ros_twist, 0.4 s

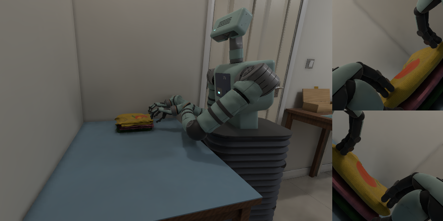R 471 -261 66, 57 17 -81, 77 23 59, 27, tips 13 20 105, 18 59 105, 3 59 105. L 455 -137 68, 60 -7 -80, -80 3 -60, 27, tips 13 -19 104, 18 -59 105, 3 -59 105. Base. Camera 468 824 371, -8 -97 -25, -100 7 4

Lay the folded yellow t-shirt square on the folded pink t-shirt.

right_twist: {linear: {x: -0.001, y: 0.000, z: 0.007}, angular: {x: 0.00, y: 0.03, z: -0.01}}
right_gripper: {position: 0.034}
right_thumb: {thumb_x: -0.001, thumb_y: -0.016, thumb_z: 0.002}
right_index: {index_x: 0.000, index_y: 0.014, index_z: 0.003}
right_middle: {middle_x: -0.001, middle_y: 0.013, middle_z: 0.003}
left_twist: {linear: {x: 0.000, y: -0.001, z: 0.007}, angular: {x: 0.02, y: 0.03, z: -0.01}}
left_gripper: {position: 0.035}
left_thumb: {thumb_x: 0.001, thumb_y: 0.013, thumb_z: -0.001}
left_index: {index_x: 0.000, index_y: -0.015, index_z: 0.000}
left_middle: {middle_x: -0.001, middle_y: -0.014, middle_z: 0.001}
cmd_vel: {linear: {x: 0.000, y: 0.000}, angular: {z: 0.000}}
